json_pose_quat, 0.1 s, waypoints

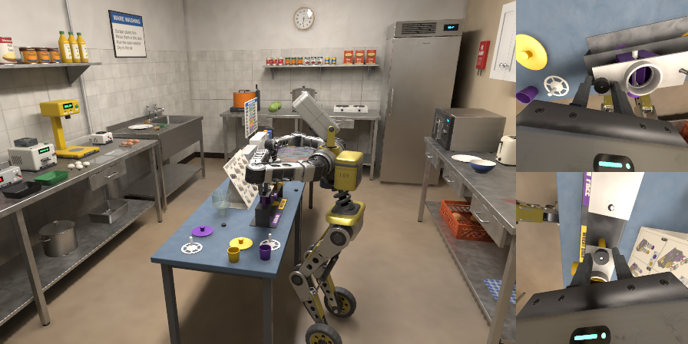R 385 -21 192, 0 0 -100, 80 60 0, 36. L 336 182 193, 0 0 -100, -17 -99 0, 36. Base. Camera -424 1694 875, 44 -84 -32, -89 -46 -2
{"right": {"position": [0.385, -0.021, 0.192], "rotation": [0.001, -0.444, -0.896, 0.001], "gripper": 0.036}, "left": {"position": [0.336, 0.182, 0.193], "rotation": [0.000, 0.996, -0.086, 0.000], "gripper": 0.036}, "base": [0.000, 0.000, 0.000]}

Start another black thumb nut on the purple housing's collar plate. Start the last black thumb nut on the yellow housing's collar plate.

{"right": {"position": [0.385, -0.021, 0.211], "rotation": [0.001, -0.441, -0.897, 0.000]}, "left": {"position": [0.336, 0.182, 0.207], "rotation": [0.000, 0.997, -0.081, 0.000]}}
